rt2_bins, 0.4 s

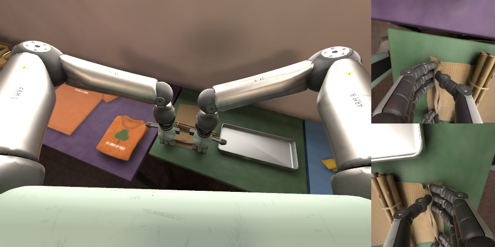R 390 -62 20, 0 1 -100, -96 27 0, 1, tips 0 -11 145, 23 4 146, 0 7 147, -23 1 147. L 420 87 20, 1 0 -100, 97 -26 1, 0, tips 0 11 146, 23 -2 146, 0 -6 148, -23 -1 147. Base. Camera 123 2 658, 53 1 -85, 3 -100 0

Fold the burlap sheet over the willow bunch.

0 145 125 154 128 128 128 255 128 140 123 128 124 126 128 121 125 128 122 125 145 123 154 128 128 128 255 128 113 119 128 136 124 128 137 124 128 136 124 128 128 128
